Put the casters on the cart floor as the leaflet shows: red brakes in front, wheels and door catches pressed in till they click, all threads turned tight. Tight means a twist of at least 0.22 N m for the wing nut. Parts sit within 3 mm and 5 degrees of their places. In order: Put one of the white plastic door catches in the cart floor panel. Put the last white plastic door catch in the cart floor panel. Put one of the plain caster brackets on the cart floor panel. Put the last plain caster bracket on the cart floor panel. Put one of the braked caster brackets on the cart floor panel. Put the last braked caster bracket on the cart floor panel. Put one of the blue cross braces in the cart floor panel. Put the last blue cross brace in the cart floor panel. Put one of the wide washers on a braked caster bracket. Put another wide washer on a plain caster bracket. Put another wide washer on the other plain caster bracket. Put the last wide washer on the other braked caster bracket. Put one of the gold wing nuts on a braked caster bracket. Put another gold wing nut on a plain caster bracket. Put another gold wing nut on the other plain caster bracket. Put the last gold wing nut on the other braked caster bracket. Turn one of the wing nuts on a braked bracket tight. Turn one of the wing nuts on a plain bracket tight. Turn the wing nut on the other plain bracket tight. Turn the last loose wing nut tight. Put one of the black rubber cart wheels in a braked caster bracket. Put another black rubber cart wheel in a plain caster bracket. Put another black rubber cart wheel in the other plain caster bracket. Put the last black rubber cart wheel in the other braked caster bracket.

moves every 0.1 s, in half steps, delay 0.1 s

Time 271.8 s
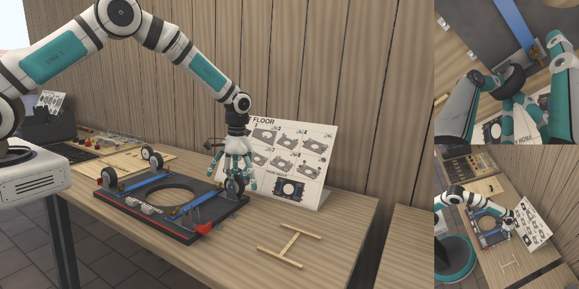C516 R517590465500600499560501580018t500481645i589471645m507514644r493514644l411471645e442471427

R498526499
R498518499
R498508499
R498502499
R498498499
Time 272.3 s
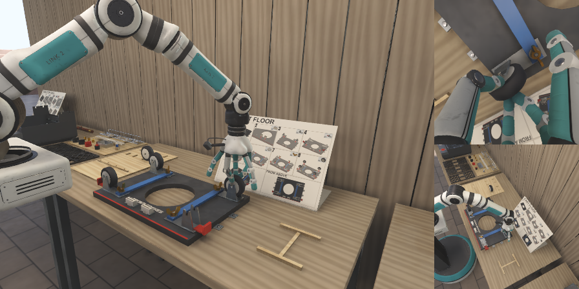C516 R517590465499600499559501580018t500481645i589471645m506515644r494515644l411471645e441471427

R498498499
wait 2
R498498499t500517491m494488493r506488493
R498496499t500500499m500499500r500499500
R498494499t500499500m500501500r500501500
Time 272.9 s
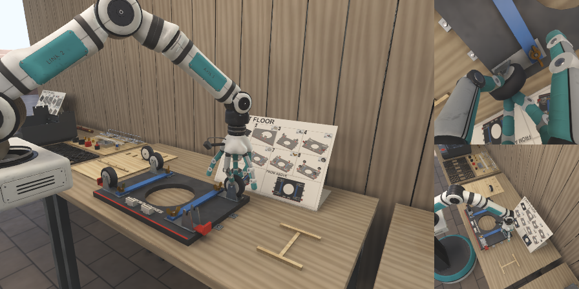C516 R517589465499600499559501580019t500481646i589471645m506515644r494515645l411471645e441471427

R498492499m500500499
R498482499t500500499m500500499r500500499
R495474502m500500499r500500499
R473474524t500496500i502499499m503504500r497503500l498499499
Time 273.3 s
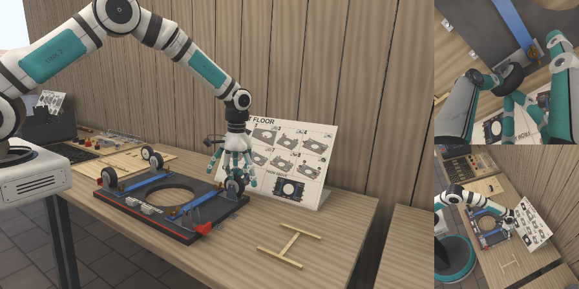C516 R516586465499600499559501580022t500479646i589471645m507516644r493516645l411471645e440470427

R448478552t500492501i512496493m507507501r493507501l488496493
R426488576i516495490m508507502r492507502l484495491
R415496586i517494488m507505502r493505502l484495490
R409500590t500498500i512496491r495503501l488496491
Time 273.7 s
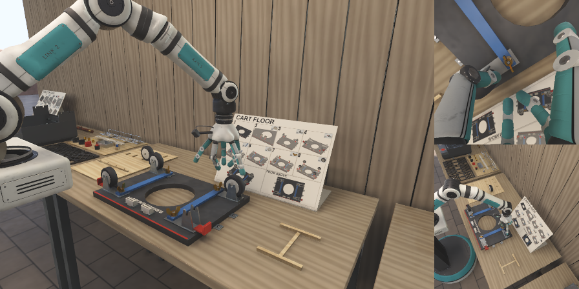C516 R504582478500600499559501580038t500472646i601467639m514522645r486522646l398467638e434465430

R409500590i509497493m503501501l493497494
R409502590l494498495
R409500590i503499497
R409500590
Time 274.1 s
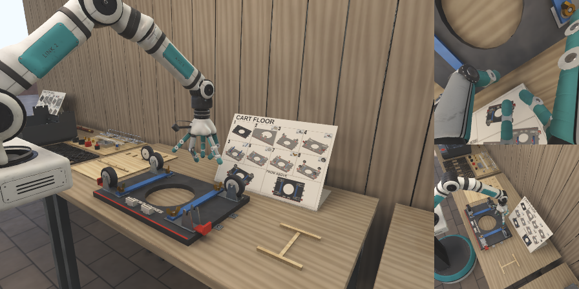C516 R484582498500600499560501580043t500470646i612464630m517524646r483524646l388464630e425463439

R411502591502500501500l499500499
R411502591i503499497
R409500590l498499498
R409502590
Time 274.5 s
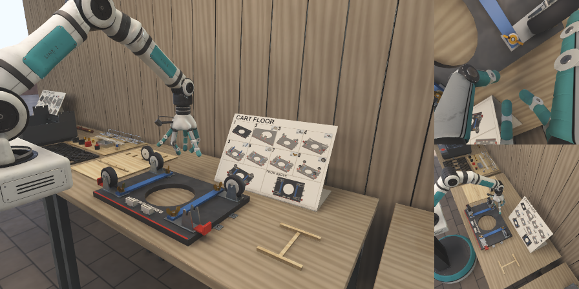C516 R465582519500600499560501580043t500470646i610464631m517524647r483524647l389464631e417464448

R409502590
R409502590l499500499
R411500591503500499500
R412500589
